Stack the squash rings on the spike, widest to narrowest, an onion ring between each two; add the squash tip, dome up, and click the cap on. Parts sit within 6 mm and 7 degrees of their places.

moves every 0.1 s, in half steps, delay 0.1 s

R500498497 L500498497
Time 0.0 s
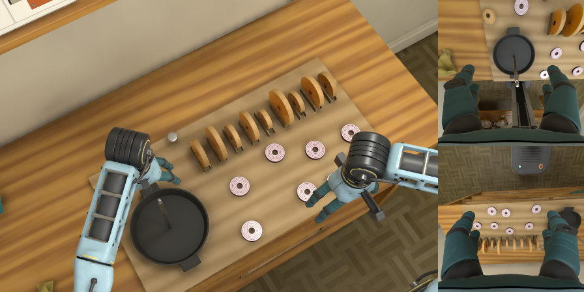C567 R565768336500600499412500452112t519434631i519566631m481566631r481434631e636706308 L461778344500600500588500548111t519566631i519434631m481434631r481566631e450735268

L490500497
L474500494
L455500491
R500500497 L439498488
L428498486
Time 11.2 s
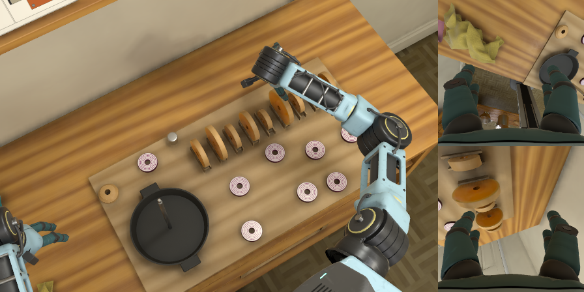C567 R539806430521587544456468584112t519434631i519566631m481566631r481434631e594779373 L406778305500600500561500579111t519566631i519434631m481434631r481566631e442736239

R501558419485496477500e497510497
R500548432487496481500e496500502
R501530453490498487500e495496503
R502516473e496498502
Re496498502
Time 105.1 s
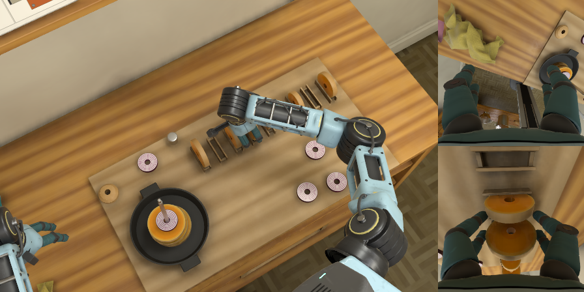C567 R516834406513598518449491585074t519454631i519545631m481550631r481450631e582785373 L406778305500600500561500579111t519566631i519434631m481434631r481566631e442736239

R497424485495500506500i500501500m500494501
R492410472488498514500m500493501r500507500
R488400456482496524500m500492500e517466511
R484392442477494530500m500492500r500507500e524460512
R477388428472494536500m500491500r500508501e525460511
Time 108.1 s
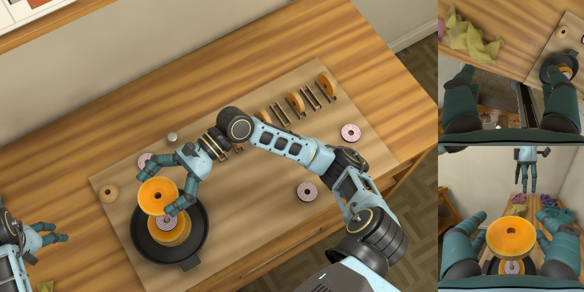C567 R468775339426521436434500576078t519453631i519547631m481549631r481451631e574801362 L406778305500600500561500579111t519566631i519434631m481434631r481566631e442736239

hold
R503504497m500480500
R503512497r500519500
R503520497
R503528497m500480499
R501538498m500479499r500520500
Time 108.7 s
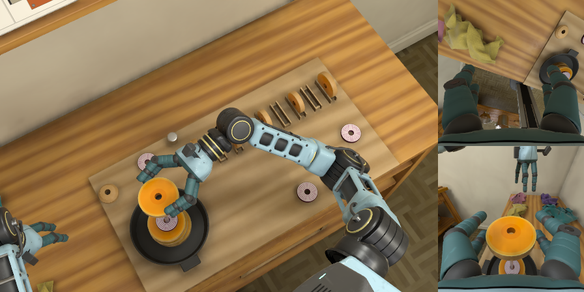C567 R468776339426521436435500576078t519453631i519547631m481549631r481451631e575802362 L406778305500600500561500579111t519566631i519434631m481434631r481566631e442736239

R501550498
R501570498
R503590497m500479499r500521499
R503612497
R503628497m500478499
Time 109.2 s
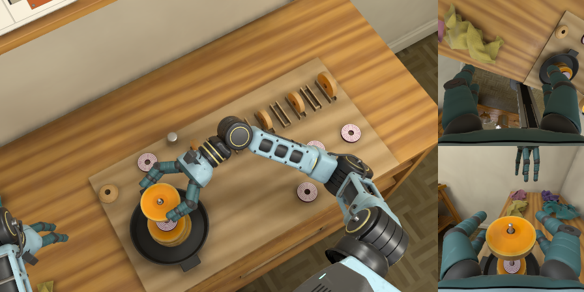C567 R468787339426521436435500576078t519453631i519547631m481548631r481451631e578805358 L406778305500600500561500579111t519566631i519434631m481434631r481566631e442736239

R501632498r500522499
R501628498
R504610498
R504590498m500477499
R504564498r500523499
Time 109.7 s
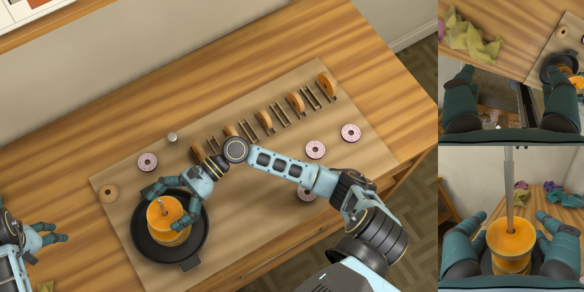C567 R468812339426520436434500575078t519453631i519547631m481548631r481452631e581812350 L406778305500600500561500579111t519566631i519434631m481434631r481566631e442736239

R503542497
R501522498
Rr500524499
Rm500476499
hold
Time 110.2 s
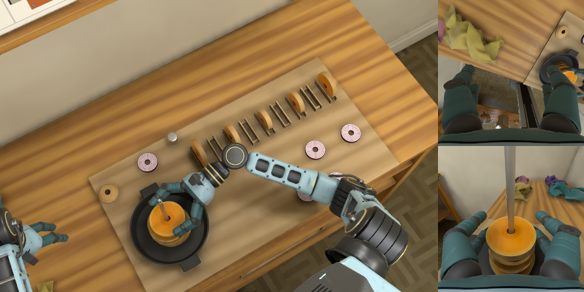C567 R468821339426521436435500576078t519453631i519547631m481548631r481452631e581813348 L406778305500600500561500579111t519566631i519434631m481434631r481566631e442736239

hold
Rt500488500i500512500m500488503r500512503
R501500498t500483500i500517500m500496505r500504505
Rm500499505r500501505
R501498498m500501504r500499504
Rm500503502r500497502
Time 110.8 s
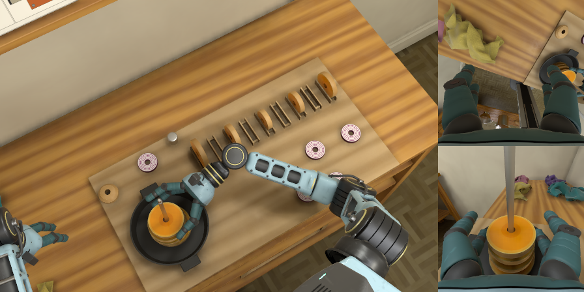C567 R468821339426521436435500576109t519437631i519562631m481551635r481450635e581813348 L406778305500600500561500579111t519566631i519434631m481434631r481566631e442736239

R503498500t500499500m500505500r500495500
Rm500508498r500493499
R503498500m500510496r500491496
R507496504m500509496r500491496
R515494510
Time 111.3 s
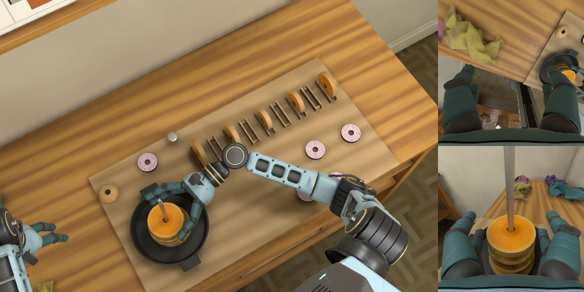C567 R468821339426521436435500576112t519436631i519564631m481560634r481441634e581813348 L406778305500600500561500579111t519566631i519434631m481434631r481566631e442736239

R529490522m500503498r500496498
R542486531
R556480542
R568476553
R585476557501502498500
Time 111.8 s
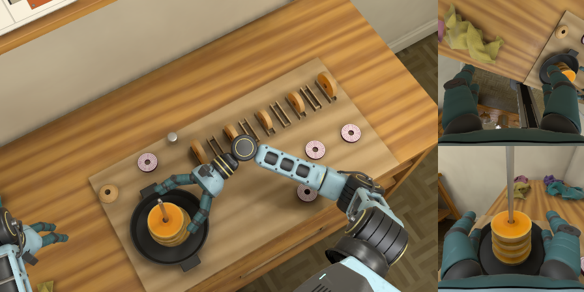C567 R475819345426521436435500576112t519436631i519564631m481564631r481436631e586812349 L406778305500600500561500579111t519566631i519434631m481434631r481566631e442736239

R601482555501506496500
R617492548504512493500
R629500539506516490500
R640508533506520487500
R645514527507524485500
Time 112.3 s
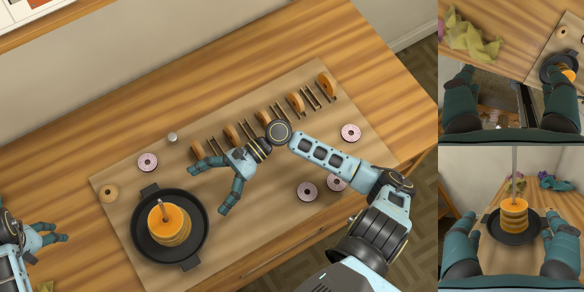C567 R496817356422526443441501581112t519436631i519564631m481564631r481436631e603806349 L406778305500600500561500579111t519566631i519434631m481434631r481566631e442736239

R646520523507526482500
R648524518508528481500
R649528514510530479500
R648532511510530479500
R644534510510528479500e559470382
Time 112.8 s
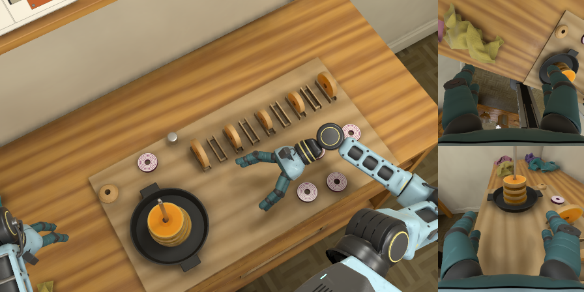C567 R524821361416538460458502591112t519436631i519564631m481564631r481436631e626798334 L406778305500600500561500579111t519566631i519434631m481434631r481566631e442736239

R638532508508528481500e528494374
R627532506508526481500e503512376
R614530502507524482500e485524385
R597528501505520485500e474526407
R578522498503516487500e472524428
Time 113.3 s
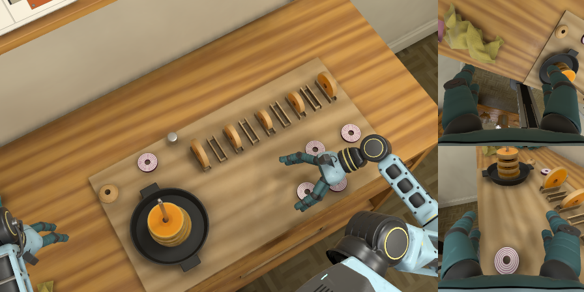C567 R549827364416549478475500597112t519436631i519564631m481564631r481436631e632797310 L406778305500600500561500579111t519566631i519434631m481434631r481566631e442736239

R551516496502510491500e478518455
R527508496
hold
hold
hold
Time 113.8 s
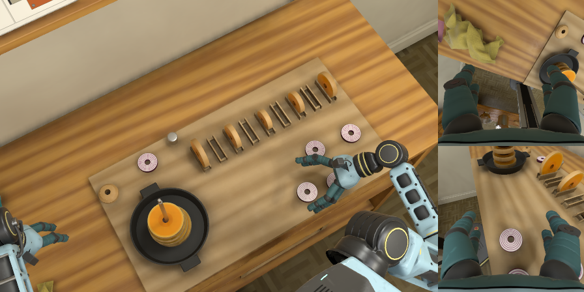C567 R557830364417553484481500598112t519436631i519564631m481564631r481436631e628800300 L406778305500600500561500579111t519566631i519434631m481434631r481566631e442736239

hold
hold
R501500498
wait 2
R500510497t500512500i500487500m500488500r500511500
R500522497
R500536497t500511500i500488500m500489500r500511500
R500546497t500510499i500489499m500489499r500510499
R500548497t500509500i500495500m500490500r500510500
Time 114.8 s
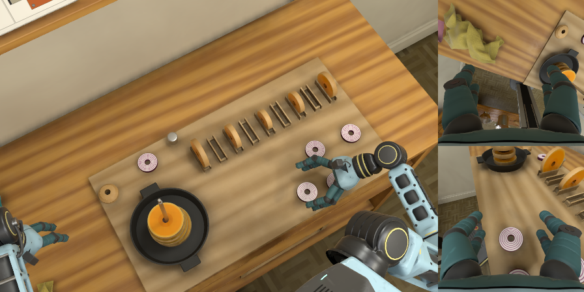C567 R557833364417553484481500598089t519447631i519552631m481553631r481446632e628800300 L406778305500600500561500579111t519566631i519434631m481434631r481566631e442736239

R500544497t500504500i500495500m500496500r500504500
R501532498t500503500i500496500m500496500r500504500
R501520498r500502500
R501510498500502500500t500507500i500489500m500489500r500510500
Rt500502500i500496500m500496500r500503500
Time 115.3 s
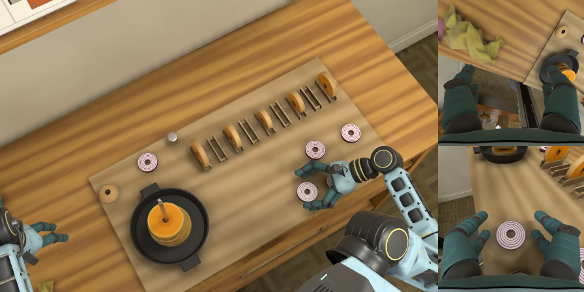C567 R557841364417553484481500598073t519456631i519545631m481545631r481454631e626802300 L406778305500600500561500579111t519566631i519434631m481434631r481566631e442736239

Rt500499500i500501500m500500499
R501500498500500500500t500498500i500504500m500502500
Ri500503500
R501500498
Rt500506500i500494500m500494500r500505500
Rt500512500i500488500m500488500r500511500
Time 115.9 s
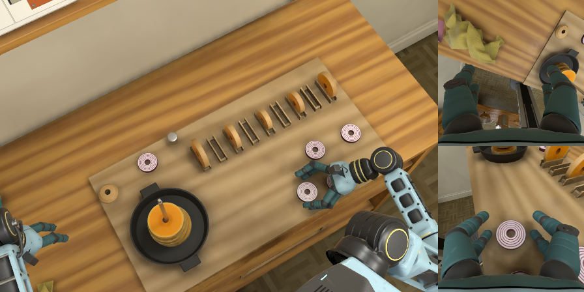C567 R557841364417553484481500598070t519457631i519543631m481542631r481457631e626802300 L406778305500600500561500579111t519566631i519434631m481434631r481566631e442736239

R501502498t500512500i500488500
Rt500505500i500495500m500494500r500511500
Rt500503500i500496500m500495500r500505500
Rm500495500
Rr500505500
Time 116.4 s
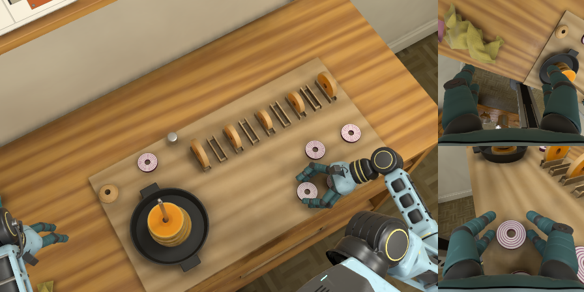C567 R557841363417553484481500598046t519469631i519531631m481536631r481463632e626802300 L406778305500600500561500579111t519566631i519434631m481434631r481566631e442736239

hold
R500500500
R501494498
R501484498m500499500r500500499
R500464497t500505499i500494499m500495499r500505499
R497446497t500508498i500488498m500489498r500510498
R482430500500496500500t500510498i500485497m500486498r500514498
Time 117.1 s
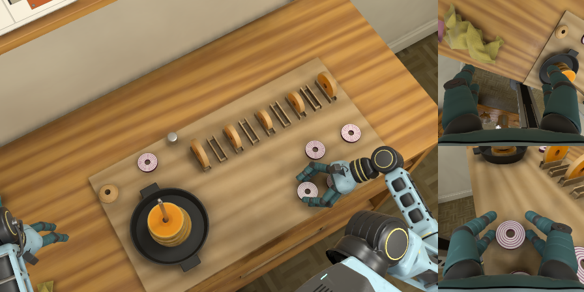C567 R557839364417553484481500598043t519471631i519530631m481534631r481464631e626802300 L406778305500600500561500579111t519566631i519434631m481434631r481566631e442736239

R462422502500492500500t500496501i500504501m500497500r500506500
R438416502500486500500m500497500r500506500
R419412502500482503500r500507500
R405408500500480503500t500497500m500495500
R395406500500478503500r500508500
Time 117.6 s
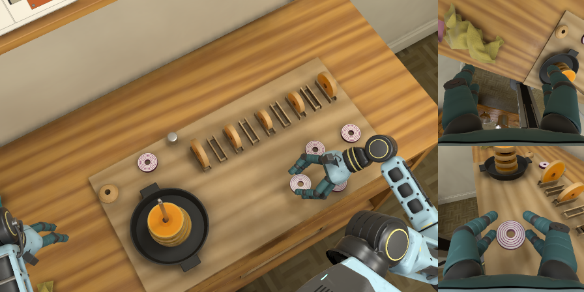C567 R549824364418554479475500597041t519471631i519528631m481533631r481466631e628801307 L406778305500600500561500579111t519566631i519434631m481434631r481566631e442736239

R388404496502478501500
R384404491500478500500m500493499r500508499
R382404484500480500500m500492499r500508499
R383406477500480500500m500491498r500509498
R383406468500484503500m500490498
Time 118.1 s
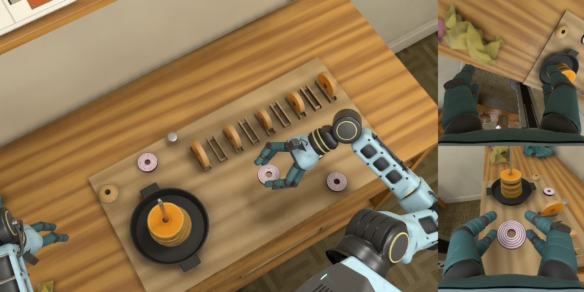C567 R527806363422553467461501592044t519470631i519530631m481534632r481468632e624801333 L406778305500600500561500579111t519566631i519434631m481434631r481566631e442736239

R383406461500486503500e444438636
R384408454500488503500m500489499r500510498
R384412451500490503500
R385416449500494503500m500489498e416418607
R385422449500496503500m500488498r500511498e390450585
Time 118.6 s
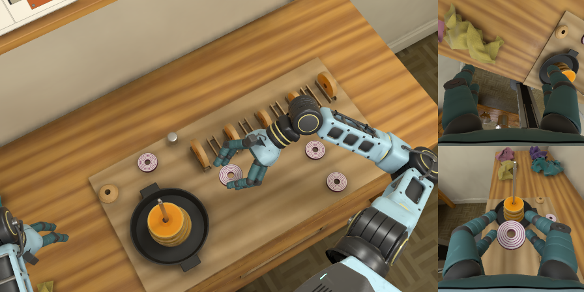C567 R504788355427554458451501587044t519470631i519530631m481533631r481468631e612789360 L406778305500600500561500579111t519566631i519434631m481434631r481566631e442736239

R385428447e363488562
R382434444500498503500m500487498r500512498e346508545
R382446441r500512497
R389462442m500486497
R405484448r500513497
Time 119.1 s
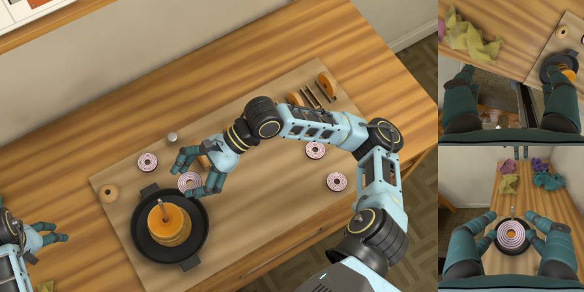C567 R481775346428553456449501586044t519470631i519530631m481533631r481468631e587784373 L406778305500600500561500579111t519566631i519434631m481434631r481566631e442736239

R427502459m500486497
R454508471m500486497r500514497
Rm500485497
Rr500515497
hold
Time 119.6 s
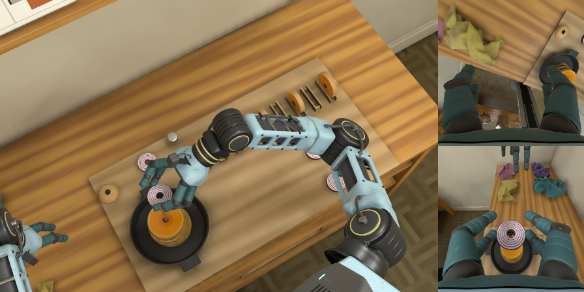C567 R467774338428553456448500586044t519470631i519530631m481532631r481468631e571786373 L406778305500600500561500579111t519566631i519434631m481434631r481566631e442736239

Rm500484497r500516497
hold
R501500498
R501504498r500517497
R500512500m500483497
R501520498
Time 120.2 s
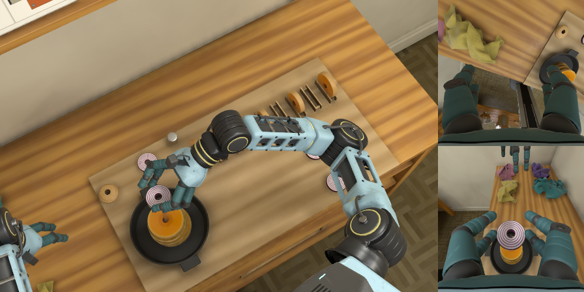C567 R467775338427553456449500586044t519470631i519530631m481532631r481468631e571786372 L406778305500600500561500579111t519566631i519434631m481434631r481566631e442736239

R501528498r500518497
R501538498m500482496
R501550498
R501568498r500519496
R501584498
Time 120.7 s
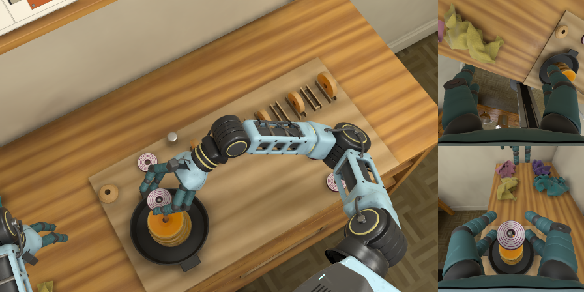C567 R467782338427553456449500586044t519470631i519530631m481532631r481468631e573788371 L406778305500600500561500579111t519566631i519434631m481434631r481566631e442736239

R501602498m500481496
R501616498r500520496
R503620497r500520495
R503616497m500480495
R503600497r500520495
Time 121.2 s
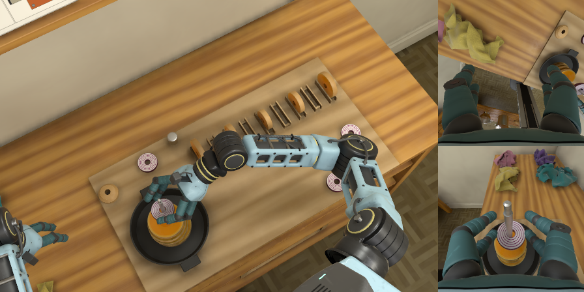C567 R466803338427553456448500586044t519470631i519530631m481532631r481468631e579795368 L406778305500600500561500579111t519566631i519434631m481434631r481566631e442736239

R503582497r500521495
R503558497
R501536498m500479495
R501518498
Rr500522494
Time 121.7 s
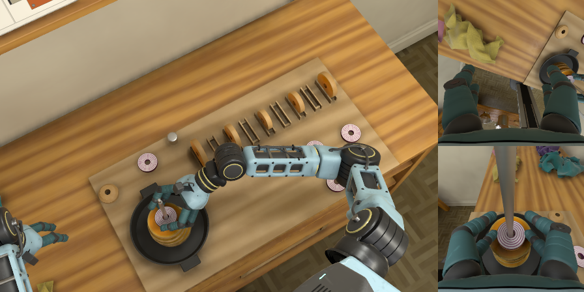C567 R466816338427553456449500586044t519470631i519530631m481532631r481468631e582799364 L406778305500600500561500579111t519566631i519434631m481434631r481566631e442736239

hold
Rm500478495
hold
Rm500478494r500522494
Rt500494500i500507500m500483496r500516496
R501500498t500482500i500519499m500497499r500503499
Rt500474500i500528499m500511502r500489502
Rt500479499m500516502r500485502
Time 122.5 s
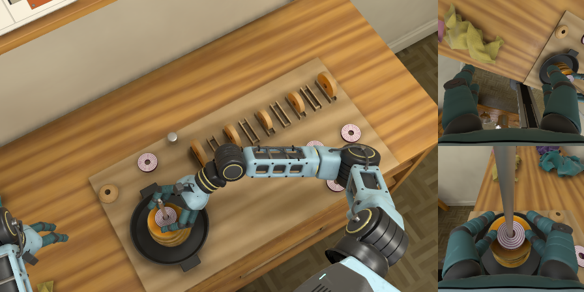C567 R466817338427553456449500586056t519463631i519536632m481532631r481468631e582799364 L406778305500600500561500579111t519566631i519434631m481434631r481566631e442736239

Rt500488499m500519501r500481501
R503498500i500505500m500518499r500482499
R506498500i500502500m500513498r500487498
R510496503r500492498
R518496507
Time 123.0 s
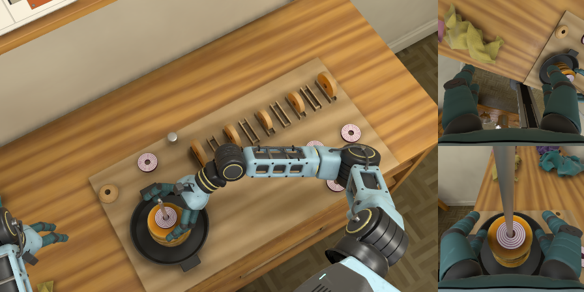C567 R466817338427553456449500586100t519442631i519558631m481554632r481446632e583799364 L406778305500600500561500579111t519566631i519434631m481434631r481566631e442736239

R531490516
R546486523
R564480533
R574474542501498498500
R575474548505498494500
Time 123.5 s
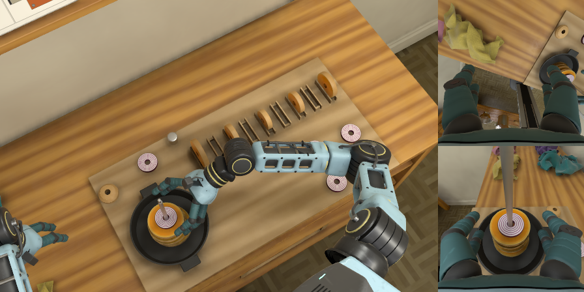C567 R473815342427553457449500586100t519442631i519558631m481558631r481442631e589796365 L406778305500600500561500579111t519566631i519434631m481434631r481566631e442736239

R566476552509498487500
R554484554514500478500
R543488555518500470500
R533492557520500464500
R523496559524500460500
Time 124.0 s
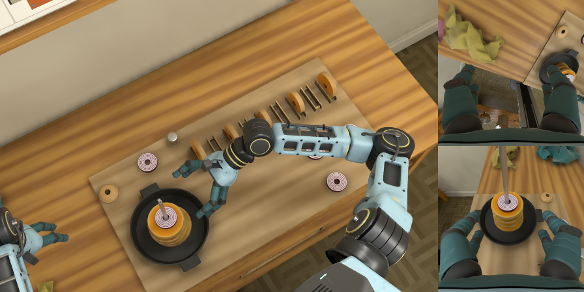C567 R485812352433562460449500586100t519442631i519558631m481558631r481442631e598787369 L406778305500600500561500579111t519566631i519434631m481434631r481566631e442736239

R513500561526500457500
R506504561528500455500
R499506560527502452500
R493510557527502452500
R489512556530502452500
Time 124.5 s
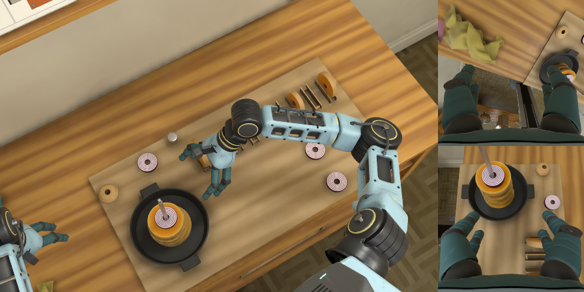C567 R488813365453584472448500585100t519442631i519558631m481558631r481442631e588784373 L406778305500600500561500579111t519566631i519434631m481434631r481566631e442736239

R486514554530500452500
R481514550529500454500
R481514547529500454500
R479516543529500454500
R479516540529500454500
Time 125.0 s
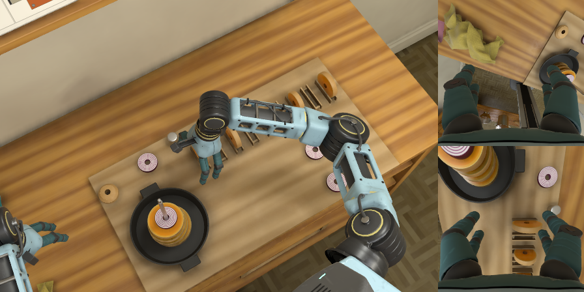C567 R486816376482598488448501586100t519442631i519558631m481558631r481442631e570782374 L406778305500600500561500579111t519566631i519434631m481434631r481566631e442736239

R480514536528500458500
R482512530525500461500
R485510524523500467500
R487508518519500474500
R491504511513500482500
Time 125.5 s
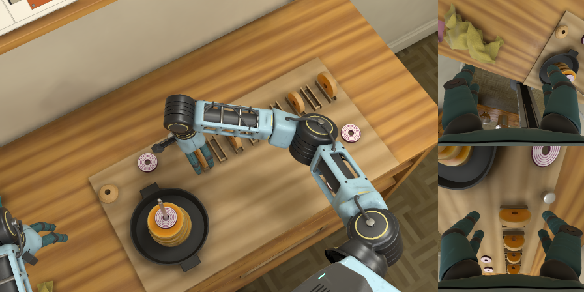C567 R483820384510599505448501586100t519442631i519558631m481558631r481442631e552777371 L406778305500600500561500579111t519566631i519434631m481434631r481566631e442736238

hold
hold
hold
hold
hold
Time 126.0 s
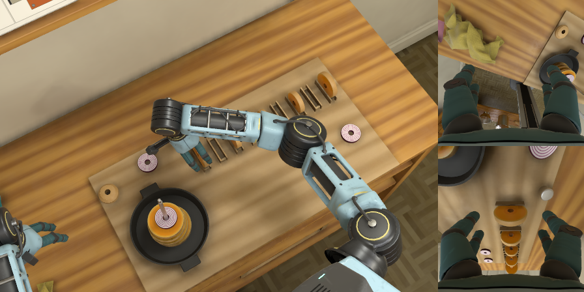C567 R482820386518598510449500586100t519442631i519558631m481558631r481442631e547776370 L406778305500600500561500579111t519566631i519434631m481434631r481566631e442736238

R501512498t500501500i500499500m500499500r500501500
R503528497502500501500
R504550498
R504564498
R504570498
R504564498
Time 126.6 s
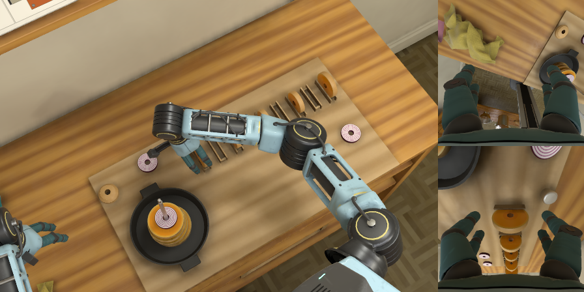C567 R482827386518598511449500586098t519443631i519557631m481557631r481443631e548778369 L406778305500600500561500579111t519566631i519434631m481434631r481566631e442736238

R503552497e498512493
R501536498
hold
hold
hold
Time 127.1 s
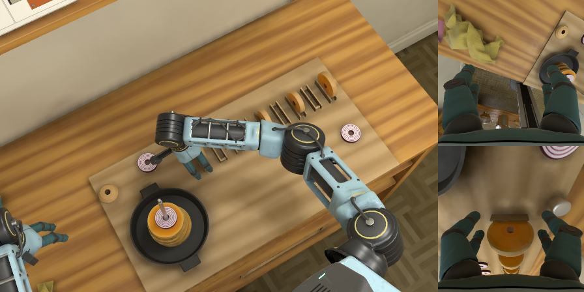C567 R482836386518598511449500586098t519443631i519557631m481557631r481443631e548781368 L406778305500600500561500579111t519566631i519434631m481434631r481566631e442736238

hold
hold
Rt500513500i500488500m500489500r500512500
hold
Rt500507500i500489500m500489500r500511500
Rt500503500i500495500m500496500r500499500
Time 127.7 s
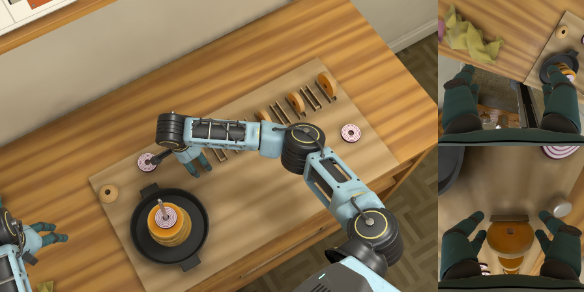C567 R482837386518598511449500586081t519453631i519550631m481550631r481450631e548781368 L406778305500600500561500579111t519566631i519434631m481434631r481566631e442736238

Rt500503500r500503500
Rt500508500i500491500m500490500r500511500
Rt500513500i500482500m500481500r500522500
Rt500499500i500501500m500497500r500505500
Ri500505500m500497500r500505500
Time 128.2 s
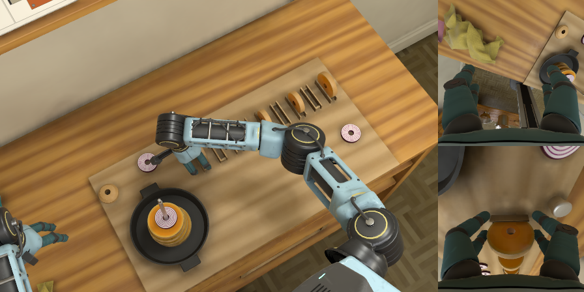C567 R482837386518598511449500586061t519462631i519539631m481547631r481452631e548781368 L406778305500600500561500579111t519566631i519434631m481434631r481566631e442736238

R501494498i500509500m500496500r500505500
R501484498r500506500
R503472497m500494499r500507500
R504456498t500499500
R503442497m500492500r500508501
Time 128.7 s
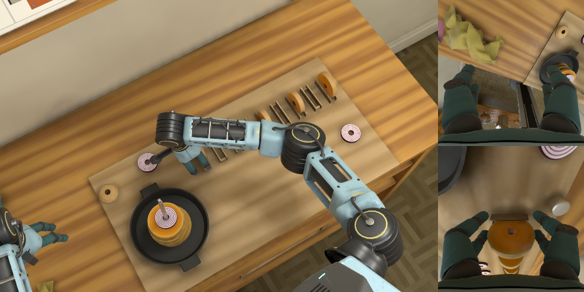C567 R482835386517598511448499586071t519457631i519543631m481548631r481453631e548781368 L406778305500600500561500579111t519566631i519434631m481434631r481566631e442736238

R500428494495498506500
R498418487490498515500m500491500r500509500
R496410480482498524500m500490500r500509500
R494406474477496530500r500510500
R492402469473496535500m500489500
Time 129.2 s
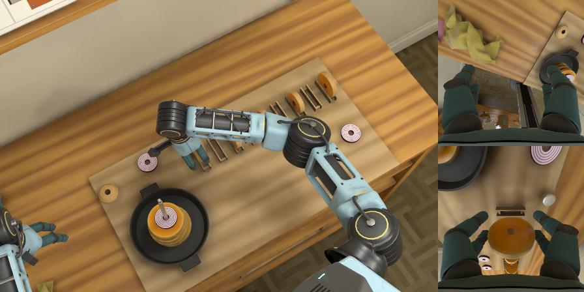C567 R481822384511599507448500585072t519456631i519544631m481547630r481453631e551777371 L406778305500600500561500579111t519566631i519434631m481434631r481566631e442736238

R489400464471496541500m500488501r500511500
R487398457469496542500
R483398452468494544500m500487501r500512500e526490512
R482400448468494544500e522494508
R481402445468494544500m500486500r500513500
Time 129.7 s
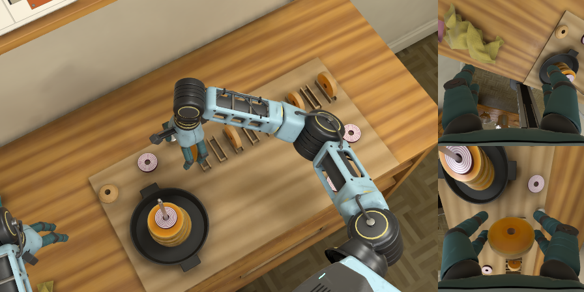C567 R478803377485598488445502584072t519456631i519544631m481547631r481453631e557776374 L406778305500600500561500579111t519566631i519434631m481434631r481566631e442736238

R481406439468494544500
R481410439468496544500m500486500r500514500
R481416436466494542500m500485500
R481422436465494544500r500515500
R482432435467494545500m500484500
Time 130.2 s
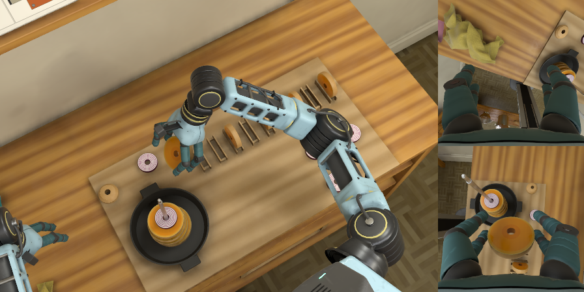C567 R473784365459585468441502581072t519456631i519544631m481547631r481453631e561777374 L406778305500600500561500579111t519566631i519434631m481434631r481566631e442736238

R482440435467496545500r500516500
R486452436468496544500m500483500
R488462437468494544500r500517500
R492478438468494544500m500483499
R495492441468494544500m500482499
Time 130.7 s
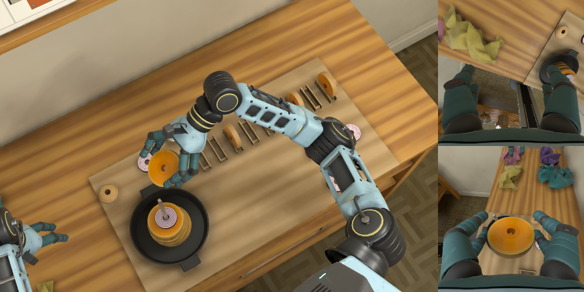C567 R469773352439561450438502578072t519456631i519544631m481546631r481454631e564784372 L406778305500600500561500579111t519566631i519434631m481434631r481566631e442736238

R497506445468494544500r500518499
R500516450471496541500
R504522459474496536500m500481499r500519499
R505522467478498529500
R504516477r500520499
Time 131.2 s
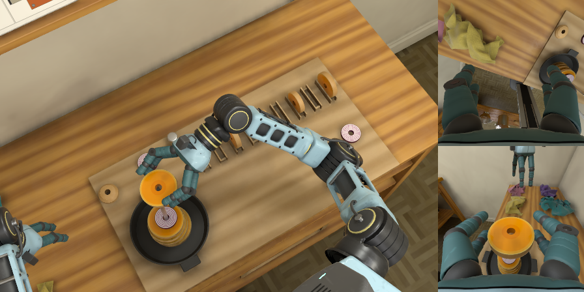C567 R468773342428531438435500576072t519456631i519544631m481546631r481454631e571798364 L406778305500600500561500579111t519566631i519434631m481434631r481566631e442736238

Rm500480499
hold
Rm500479499r500521499
hold
Rm500479498
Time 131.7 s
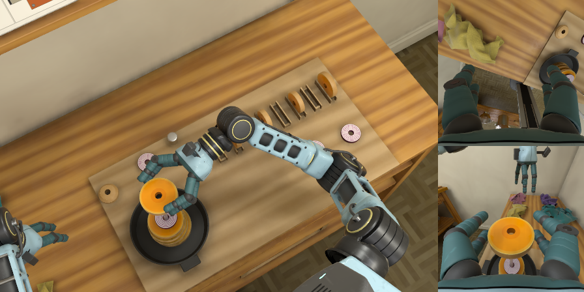C567 R468775339426521436435500576072t519456631i519544631m481546631r481454631e573803360 L406778305500600500561500579111t519566631i519434631m481434631r481566631e442736239

R501500498m500478498r500522499
R501506498
R500512497499498502500m500478498
R501520496r500523498
R501528496m500477498
R503538497r500524498
R501550498
